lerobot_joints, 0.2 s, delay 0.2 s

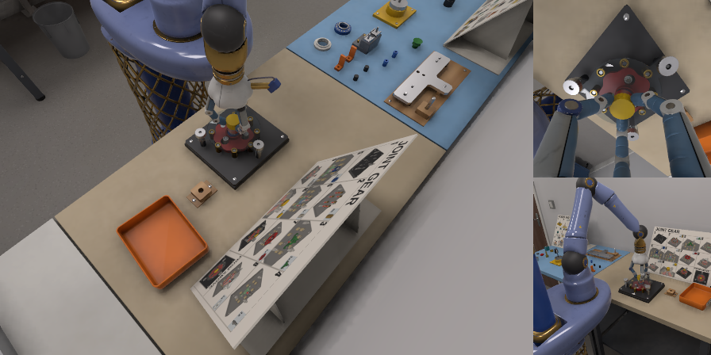R joints -21 28 -49 128 35 41 20, 377 -120 941, -4 3 -100, 28 -96 -4, 29, tips 0 -22 145, 19 11 146, -20 12 146. Torso joints 584. Base. Camera 736 -418 1517, -30 36 -88, 73 68 3
{"j1.pos": -21.0, "j2.pos": 28.4, "j3.pos": -49.1, "j4.pos": 128.3, "j5.pos": 34.8, "j6.pos": 40.8, "j7.pos": 20.3, "grip.pos": 20, "thumb_x.pos": 0.0, "thumb_y.pos": -21.7, "thumb_z.pos": 145.5, "index_x.pos": 19.4, "index_y.pos": 11.2, "index_z.pos": 145.6, "middle_x.pos": -20.4, "middle_y.pos": 11.6, "middle_z.pos": 145.5, "t1.pos": 583.7, "forward.pos": 0.0, "left.pos": 0.0, "turn_left.pos": 0.0}

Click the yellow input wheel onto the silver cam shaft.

{"j1.pos": -21.5, "j2.pos": 27.9, "j3.pos": -49.7, "j4.pos": 128.2, "j5.pos": 34.1, "j6.pos": 41.2, "j7.pos": 20.9, "grip.pos": 10, "thumb_x.pos": 0.0, "thumb_y.pos": -3.9, "thumb_z.pos": 137.4, "index_x.pos": -3.5, "index_y.pos": -0.7, "index_z.pos": 132.8, "middle_x.pos": 2.6, "middle_y.pos": -0.2, "middle_z.pos": 133.6, "t1.pos": 583.8, "forward.pos": 0.1, "left.pos": 0.0, "turn_left.pos": 0.0}
